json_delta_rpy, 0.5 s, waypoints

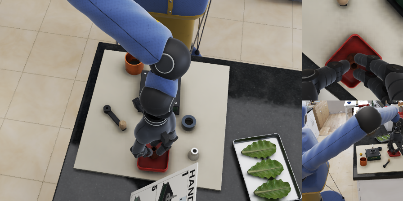R 815 83 58, 0 -1 -100, -67 74 -1, 6, tips 0 -16 176, 15 12 178, -15 12 178. Camera 1299 131 1122, -51 -6 -86, -15 99 2

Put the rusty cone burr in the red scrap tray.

{"arm": {"position": {"x": -0.2, "y": -0.1, "z": -3.6}, "rotation": {"roll": 0.1, "pitch": 0.0, "yaw": 0.3}, "thumb": {"thumb_x": 0.0, "thumb_y": -1.7, "thumb_z": 0.0}, "index": {"index_x": 0.0, "index_y": 0.3, "index_z": -0.1}, "middle": {"middle_x": 0.0, "middle_y": 0.8, "middle_z": 0.4}}}
